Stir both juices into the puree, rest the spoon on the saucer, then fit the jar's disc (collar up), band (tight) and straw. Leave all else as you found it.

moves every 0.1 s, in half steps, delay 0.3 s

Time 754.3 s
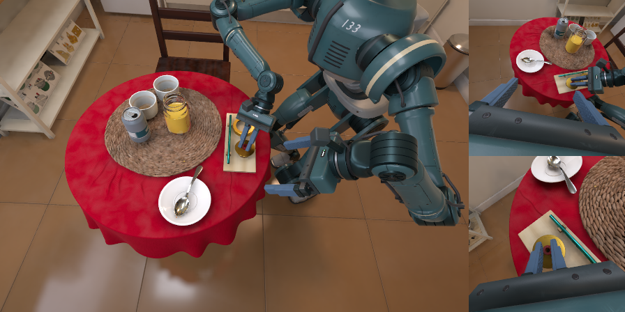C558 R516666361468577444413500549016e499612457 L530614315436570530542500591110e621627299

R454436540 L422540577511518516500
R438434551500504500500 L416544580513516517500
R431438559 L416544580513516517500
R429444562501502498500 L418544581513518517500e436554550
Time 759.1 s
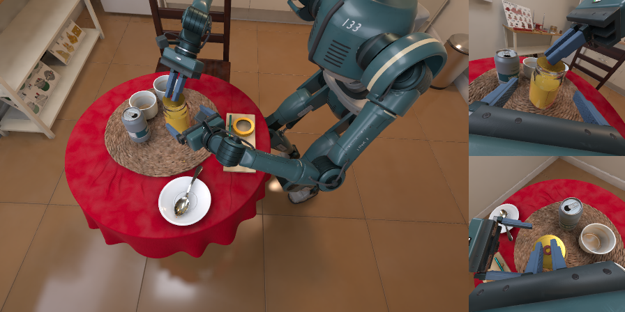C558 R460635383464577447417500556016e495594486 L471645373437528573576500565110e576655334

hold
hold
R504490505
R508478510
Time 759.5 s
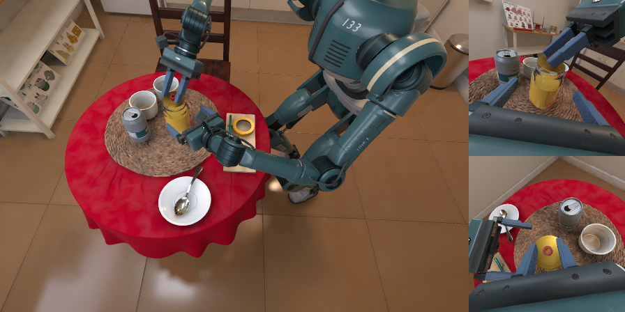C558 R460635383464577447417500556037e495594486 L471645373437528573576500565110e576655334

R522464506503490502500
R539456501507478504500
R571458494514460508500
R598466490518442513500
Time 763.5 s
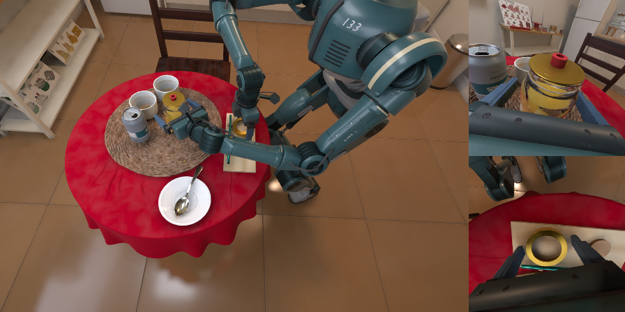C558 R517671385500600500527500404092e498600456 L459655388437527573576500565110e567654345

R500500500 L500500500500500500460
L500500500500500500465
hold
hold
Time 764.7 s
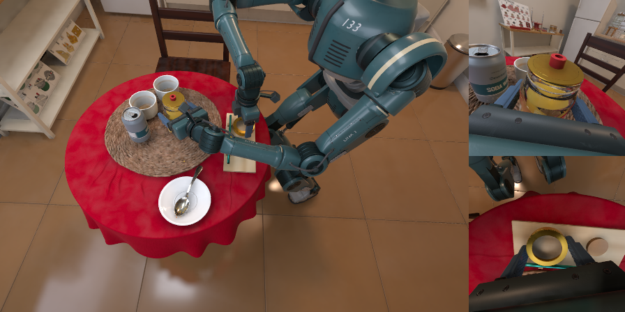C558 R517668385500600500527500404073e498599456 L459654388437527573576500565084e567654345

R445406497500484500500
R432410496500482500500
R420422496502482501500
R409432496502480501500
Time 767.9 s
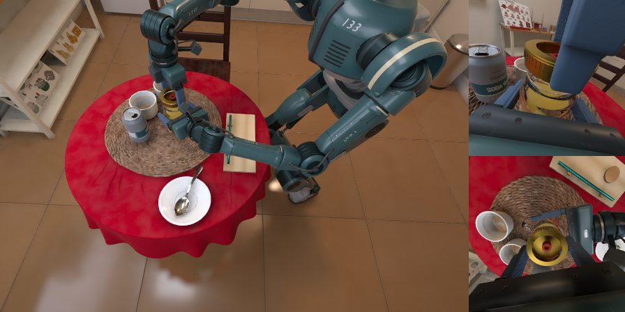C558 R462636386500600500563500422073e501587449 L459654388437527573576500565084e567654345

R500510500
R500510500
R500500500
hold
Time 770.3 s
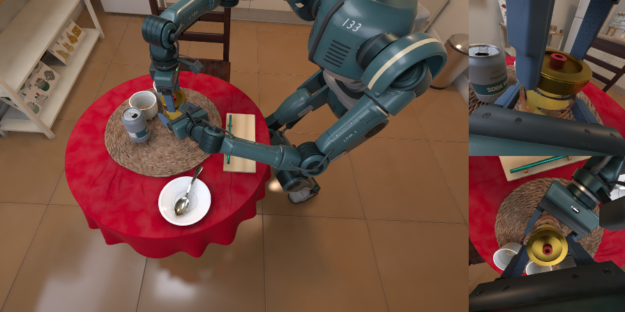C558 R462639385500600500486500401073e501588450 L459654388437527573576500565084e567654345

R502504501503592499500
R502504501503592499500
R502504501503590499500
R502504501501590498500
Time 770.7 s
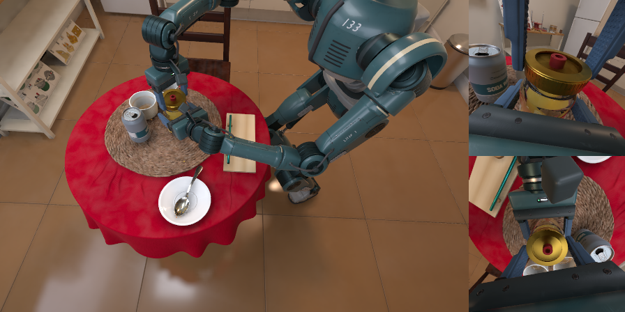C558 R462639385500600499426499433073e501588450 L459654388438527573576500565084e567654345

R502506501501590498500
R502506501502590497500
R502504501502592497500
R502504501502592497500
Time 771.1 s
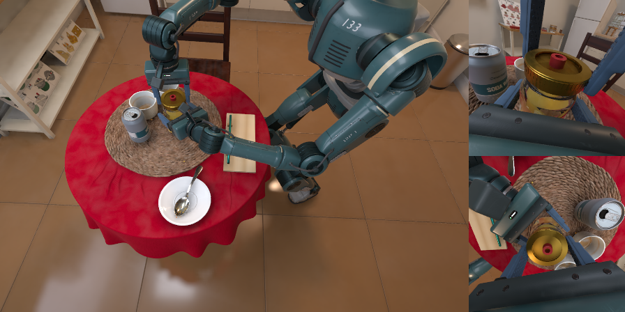C558 R462639385499600499400499496073e501588450 L459654388438527573576501565084e567654345

R502504501501592498500
R503504499501590498500
R503504499501590498500
R503506499501590498500
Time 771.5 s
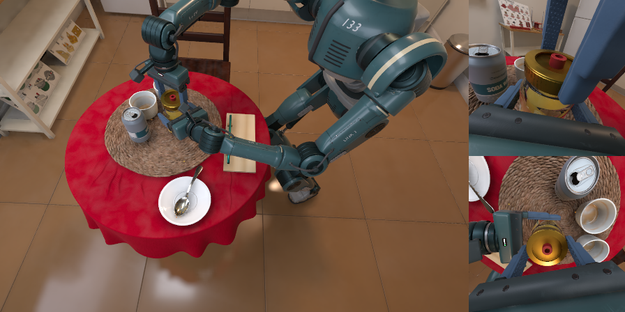C558 R461639385499600500421499562073e501588449 L459654388438527573576500565084e567654345

R503504499499590497500
R503504499499590497500
R503504499501590498500
R503504499501592498500
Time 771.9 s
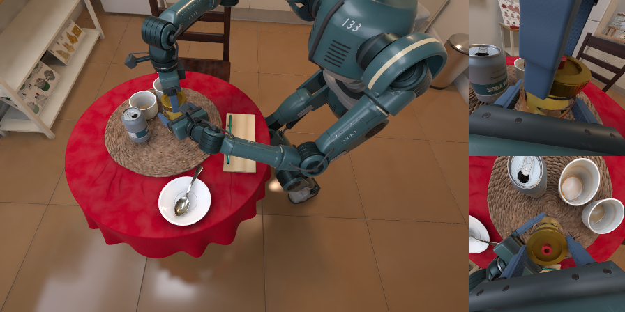C558 R461639385499600500479500598073e501587449 L459654388438527573576500565084e567654345

R503504499501590498500
R503504499501590498500
R503504499501592498500
R503506499501590498500
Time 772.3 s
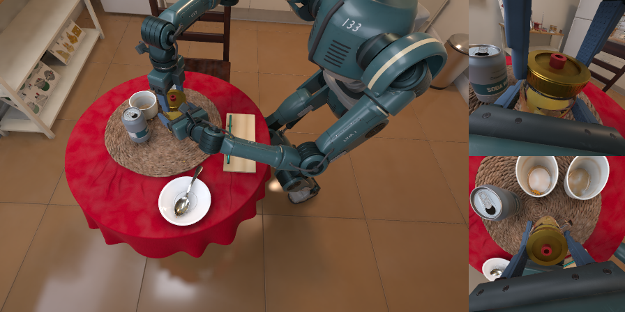C558 R461639386500600500546500589073e501587449 L459654388438527573576500565084e567654345

R503504499501590498500
R503504499501592498500
R503504499501592498500
R503504499501576498500
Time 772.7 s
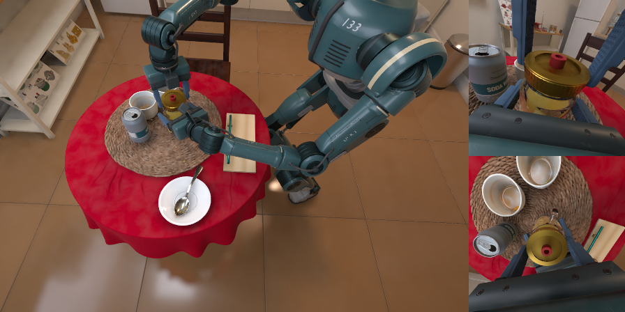C558 R461639386500600500589500546073e501586449 L459654388438527573576500565084e566654345

R502504501501540498500
R502504501501512498500
hold
hold
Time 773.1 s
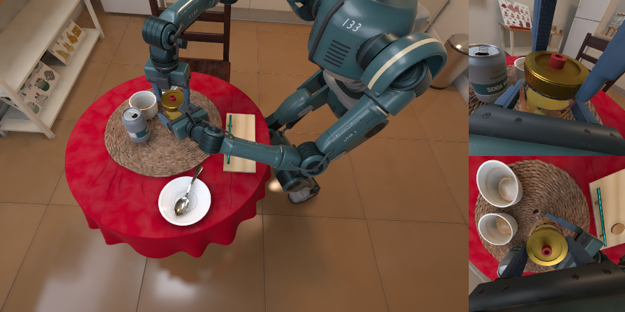C558 R462639386499600500598501482073e501586450 L459654388438527573576500565084e566654345

R501504498501498498511
hold
hold
hold
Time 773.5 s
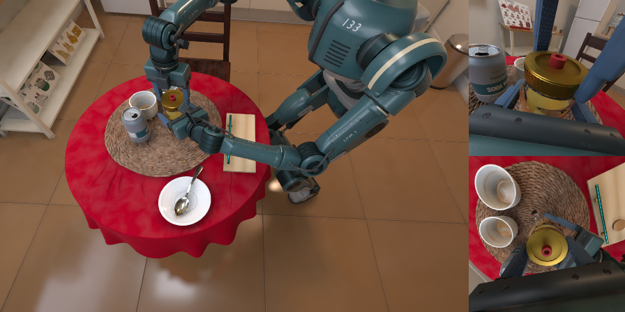C558 R462639386499600500597501477073e501586450 L459654388438527573576500565084e566654345

R502498501500482500500 L500500500
R500498500498440499500
R500500500498406499500
R500502500500394500500
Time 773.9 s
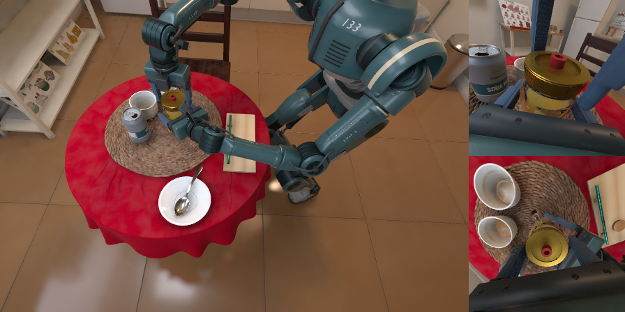C558 R462640386500600500598500479084e501586449 L459654388437527573576500565084e567654345

R500500500499390502500
R500498500497392501500
R500500500498392499500
R500500500500390500500
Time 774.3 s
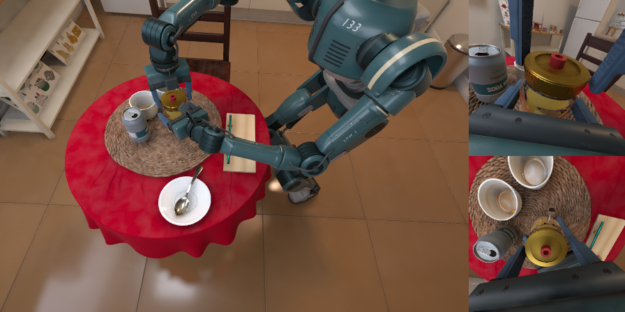C558 R462640386500600500588500547084e501587449 L459654388437527573576500565084e567654345

R500500500500392500500
R500500500500392500500
R500500500498392499500
R500500500498390499500
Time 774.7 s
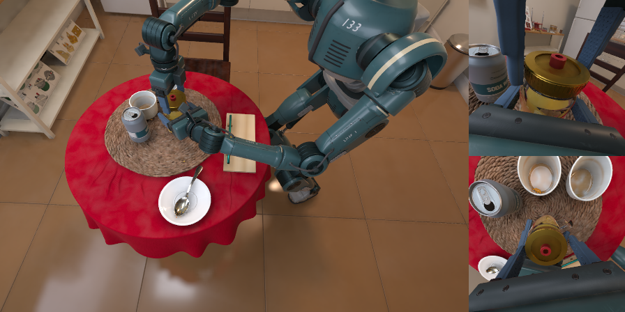C558 R462640386500600500524500597084e501587450 L459654388437527573576500565084e567654345

R499500502497392501500
R500500500497392501500
R498500499500392500500
R500500500500392500500
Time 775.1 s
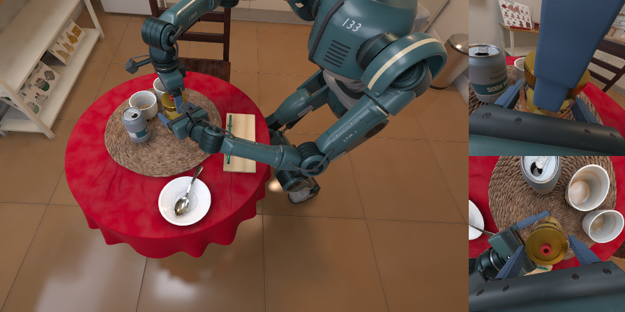C558 R462640386500600500444500583084e501588449 L459654388437527573576500565084e567654345

R500500500498392499500
R500500500497392501500
R501500498499408502500
R500500500500452500500
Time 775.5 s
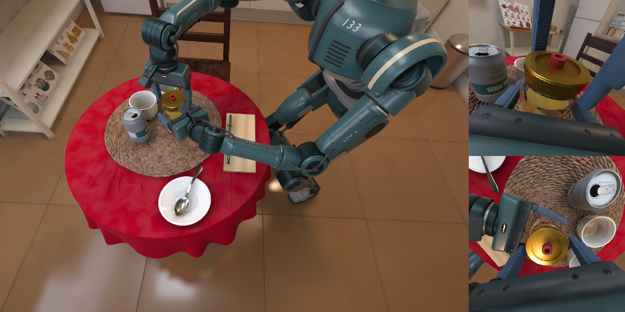C558 R462640386500600500401500515084e501589450 L459654388437527573576500565084e567654345

R500500500500486500500
hold
R499500502500502500479
hold
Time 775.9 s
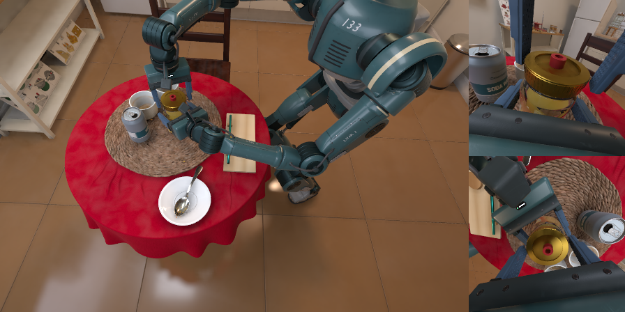C558 R462640386500600500407500463084e500589450 L459654388437527573576500565084e567654345

hold
hold
hold
hold
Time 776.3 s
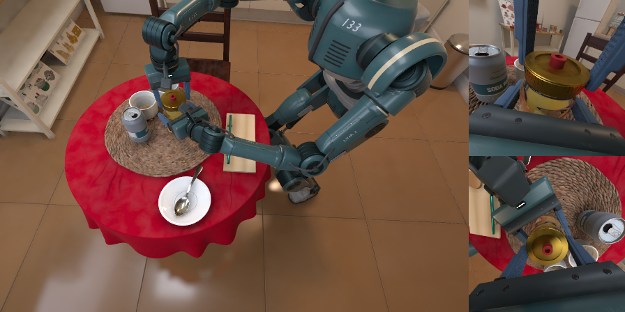C558 R462640386500600500407500463073e500589450 L459654388437527573576501565084e567654345

hold
hold
hold
R501502498501514498500
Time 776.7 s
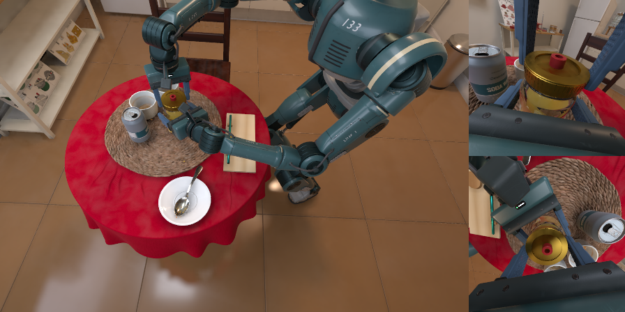C558 R462640386500600500407500463073e500589450 L459654388437527573576501565084e567654345

R501502498501550498500
R503504499500580500500
R502504501500590500500
R500504500501592498500
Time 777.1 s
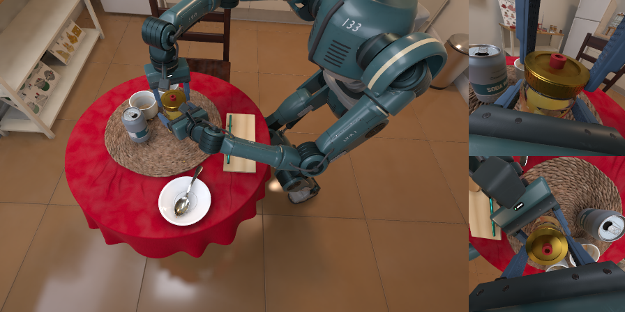C558 R462640386500600500404500472073e500589450 L459654388438527573576500565084e567654345

R500504500501592498500
R500504500501592498500
R500504500501592498500
R500502500503592499500
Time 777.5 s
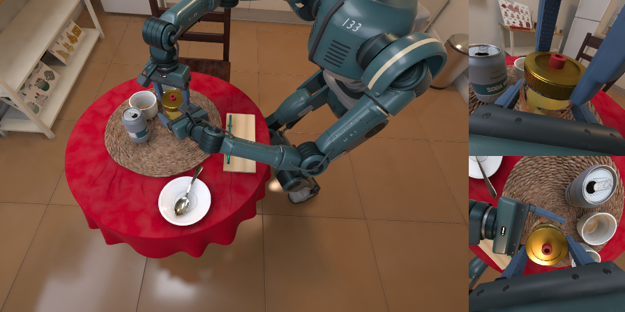C558 R462640386500600500408500539073e500589450 L459654388438527573576500565084e566654345

R500502500503592499500
R499504502500592500500
R499504502502592501500
R499502502503578499500
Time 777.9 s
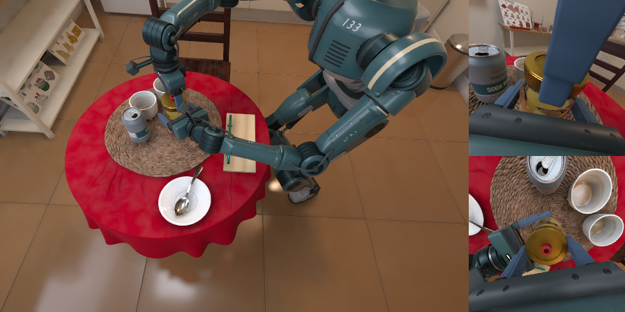C558 R462640386500600500455500589073e500589450 L459654388438527573576500565084e567654345

R499502502503542499500
hold
hold
hold
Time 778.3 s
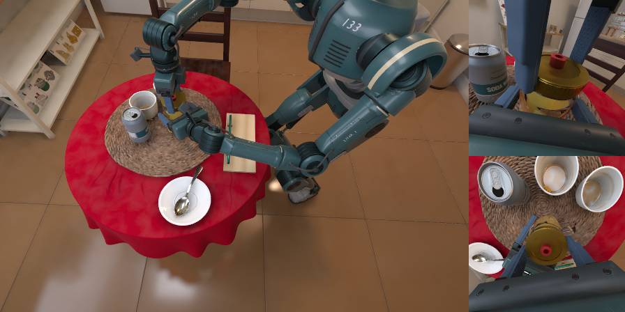C558 R462640385500600499514501599073e500589450 L459654388438527573576500565084e567654345

hold
hold
hold
R499502502503508499500
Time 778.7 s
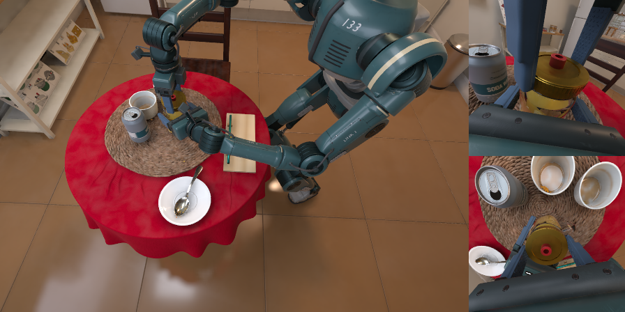C558 R462640385500600499516501599073e500588450 L459654388437527573576500565084e567654345

R499502502503516499500
R499502502503518499500
R499502502503518499500
R499502502503520499500
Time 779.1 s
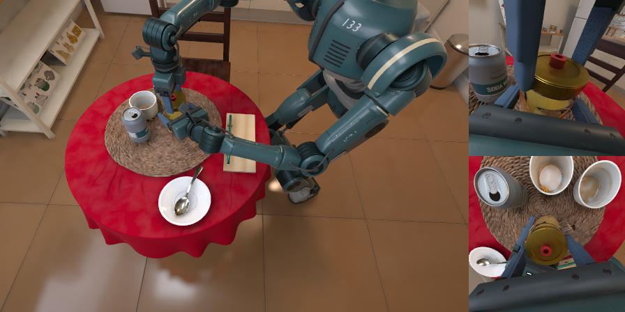C558 R462640385500600499520501598073e500588450 L459654388437527573576500565084e567654345

R499502502503520499500
R501502503503520499500
R501502503503518499500
R499502502503518499500
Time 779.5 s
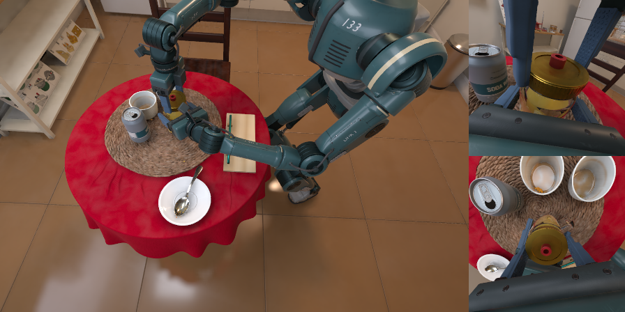C558 R462640385500600499533501594073e500588450 L459654388438527573576500565084e566654345

R499502502503518499500
R501502503503520499500
R501502503503520499500
R499502502503518499500
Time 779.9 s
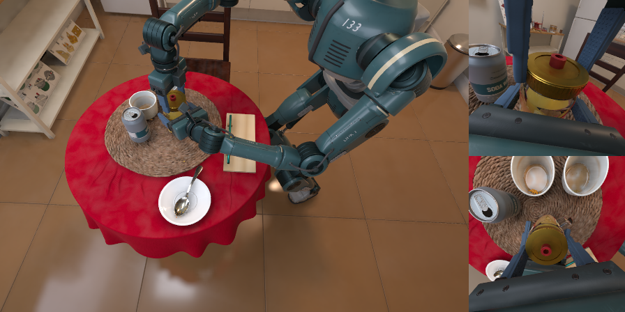C558 R462640385500600499544501590073e500588450 L459654388437527573576500565084e566654345

R498502503503520499500
R498502503503522499500
R498502503503522499500
R500500500500498500500 L500500500500500500500
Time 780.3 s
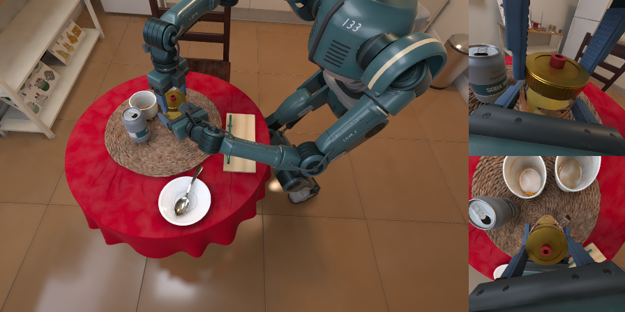C558 R462640385499600499556501583073e500588450 L459654388438527574577500564084e566654345

hold
hold
R501500498500498500500
hold
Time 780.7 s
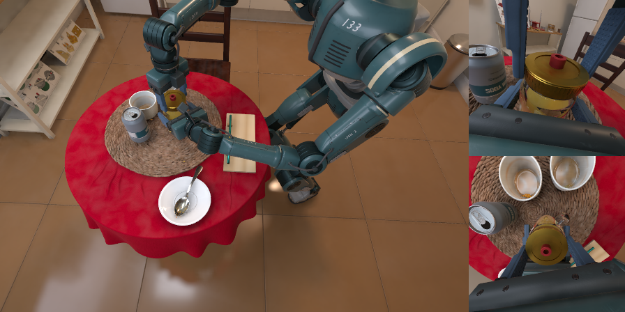C558 R462640386499600499560501580073e500588451 L459654388439527574577500563084e566653345

R501500498500498500515
hold
hold
hold
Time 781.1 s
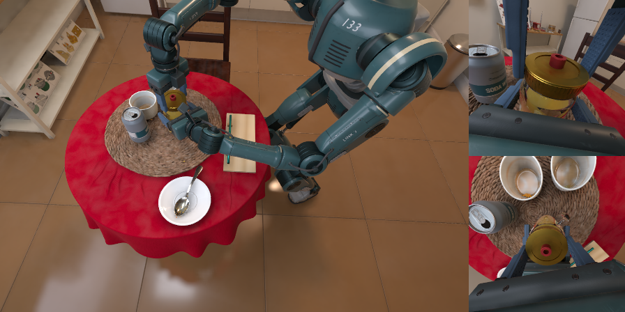C558 R462640385499600499560501580073e500588450 L459654388439527574577500564084e566654345

hold
hold
hold
hold
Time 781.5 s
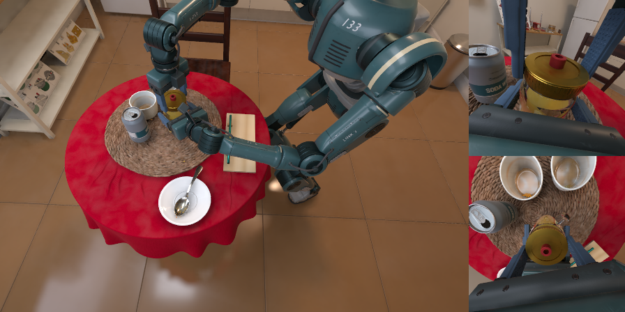C558 R462640385499600499560501580079e500588450 L459654388439527574577500564084e566654345

hold
R499488502
R499472502
R504448509497486501500
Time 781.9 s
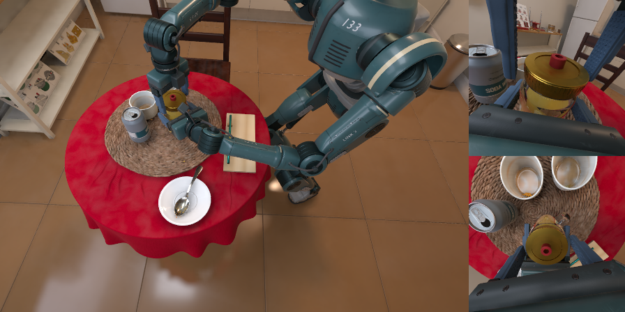C558 R462640385499600499559501580088e500588450 L459654388439527575577500563084e566654345

R509432520493466503500
R518432537490448505500
R531444549486434508460
R539460555484428511460
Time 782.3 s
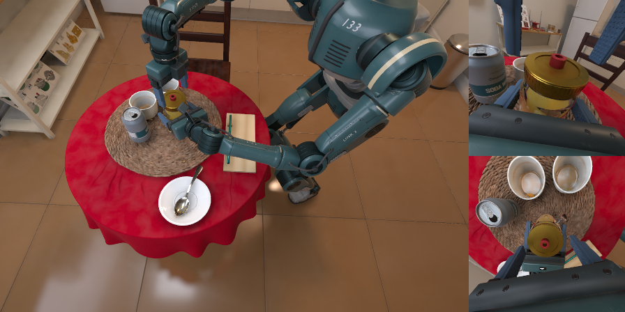C558 R463632387498600498553503585088e500585452 L459654388439527575577500563084e566654345

R544474550480428514460
R551492543479428515460
R555506536477430519465
R557522526476430520500
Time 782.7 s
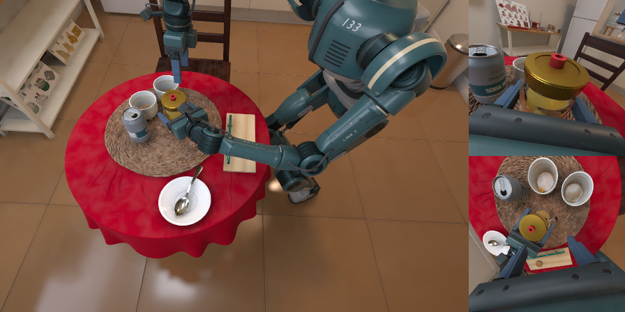C558 R470621397494599485504515599074e497580472 L459654388439527575578500563084e566654345

R561534519476432523500
R562546510477434526500
R562556503476434528500
R563568496477436530500
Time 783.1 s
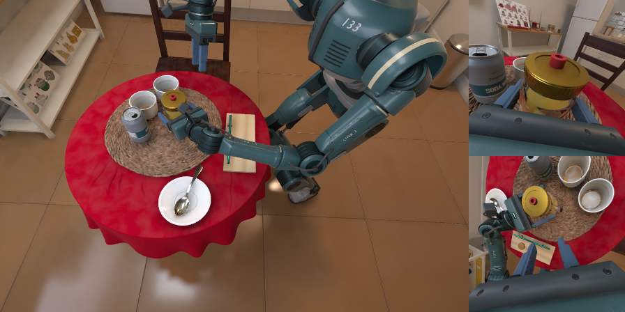C558 R482623404492593464450527582038e497585494 L459654388439527575578500563084e566654345

R563578489478436531500e514548534
R559584484482438533500e511546521
R551584482484444534500e509550512
R536566487486458527500e507538507
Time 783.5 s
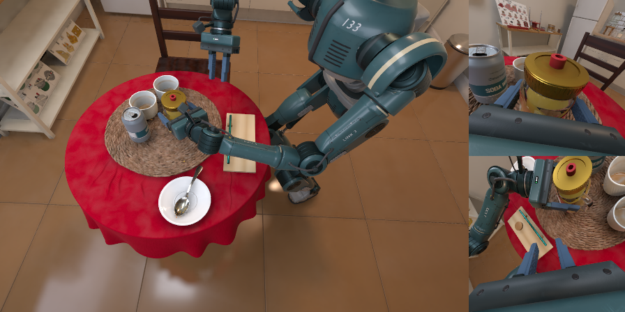C558 R496637404494584446412521543034e500597507 L459654388439527575578500563084e566654345

R519544493493476515500
R507524497498490508500
R503508499499496502500
hold
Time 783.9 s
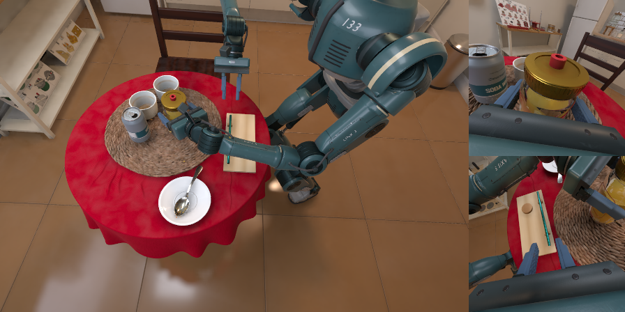C558 R505653401498577436400502506034e502606510 L459654388439527575578500563084e566654345

hold
hold
hold
hold
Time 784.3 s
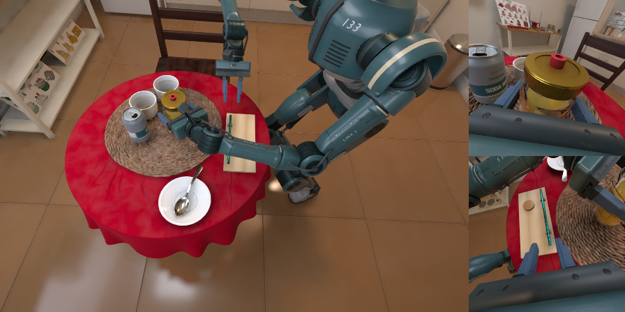C558 R506655400499576436400500502034e503608510 L459654388439527575578500563084e566654345

R500512493500502500490
R498524487
R498538480500502500500
R498546476500504500500
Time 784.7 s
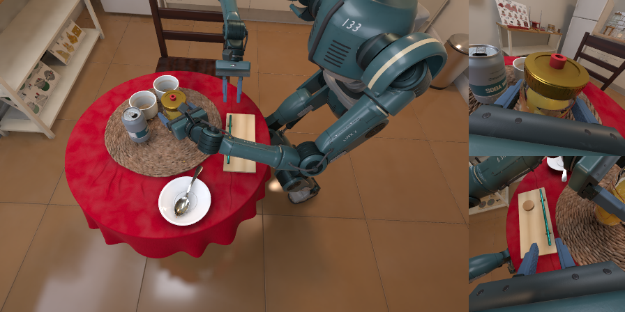C558 R506655400498576436400500503034e503608510 L459654388439527575578500563084e566654345

R498542480
R498532487
R501524491
R500520493
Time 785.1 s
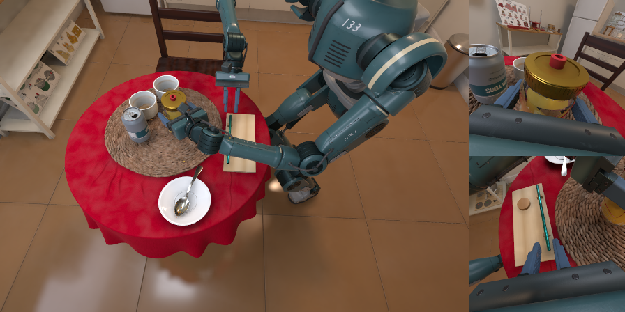C558 R505664396497577436400500505024e502613506 L459654388439527575578500563084e566654345

R500512496
hold
hold
R500500500500500500476
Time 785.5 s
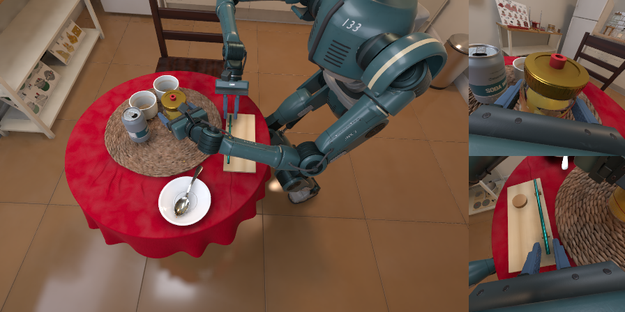C558 R505669394497577436400500505024e502616503 L459654388439527575578500563084e566654345

hold
hold
hold
hold
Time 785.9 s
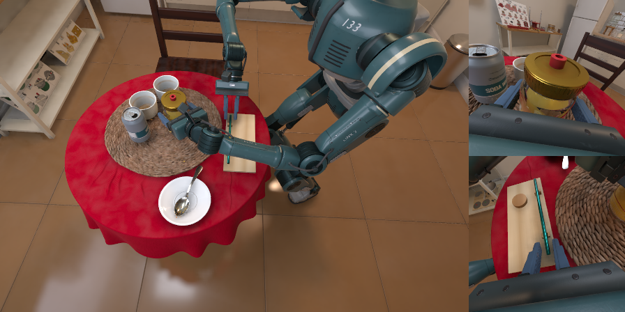C558 R505669394497577436400500505018e502617503 L459654388439527575578500563084e566654345

hold
hold
hold
R499486502
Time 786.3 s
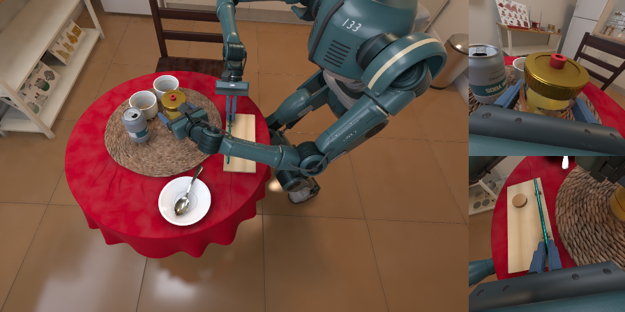C558 R505669394497577436400500505006e502617503 L459654388439527575578500563084e566654345

R498468503502498501500
R494448513509490512500
R488434523517480522500e487436502
R481426531527470533500
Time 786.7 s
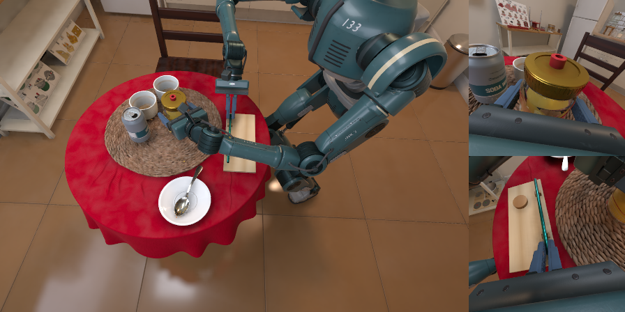C558 R505667394497577436400500505006e501616503 L459654388439527575578500563084e566654345

R476424532535464542500
R471420532538460545500
R468418530538460545500
R467416524538460545500
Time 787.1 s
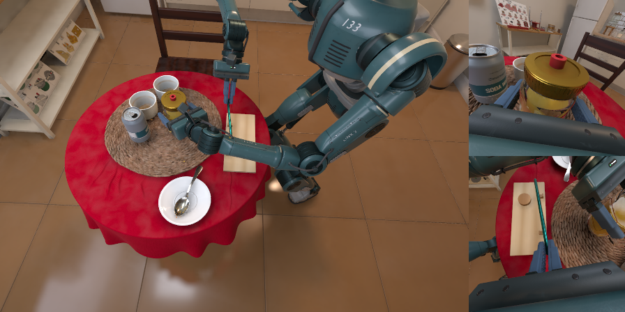C558 R502652399491585448403481486006e499604503 L459654388439527575578500563084e566654345

R462412519538458545500
R458410512539458543500e508422465
R455410505539460543500e511424462
R452408499539460543500e516430463
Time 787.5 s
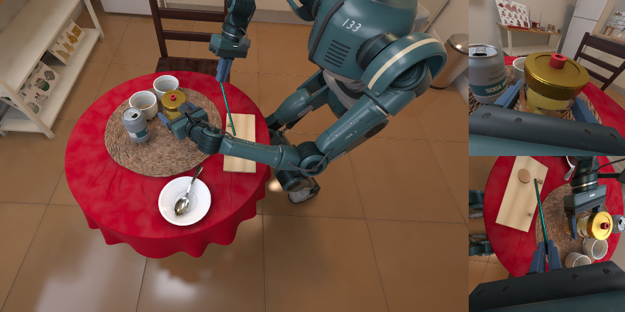C558 R495633405473591469423460450006e498587497 L459654388439527575578500563084e566654345

R449406492539460543500
R446406481539460540500
R443408470535460538500
R439412458535460535500
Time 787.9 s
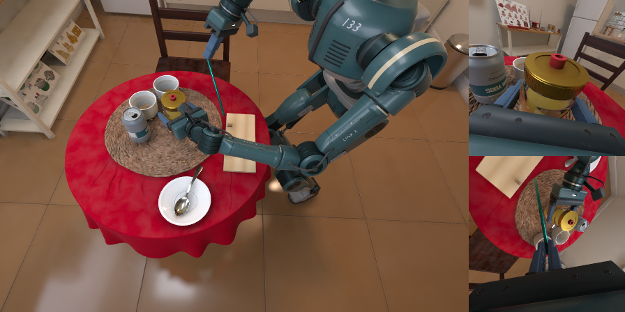C558 R485612406452586485458462418006e500570490 L459654388439527575578500563084e566654345

R439420446534462533500
R439436435529464529500
R443456432525466525500
R460484447517474515500
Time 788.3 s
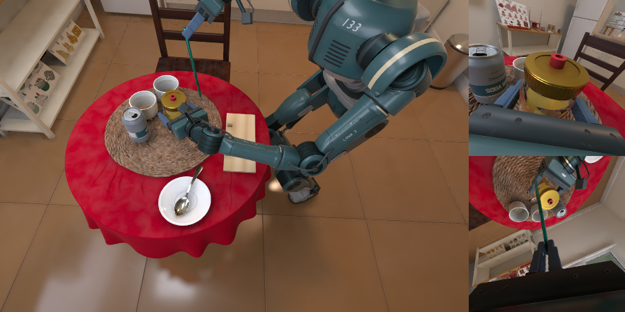C558 R472592399433574490493481402006e504560480 L459654388439527575578500563084e566654345

R479508469509484508500
R492512486504492505500
R498504496
hold
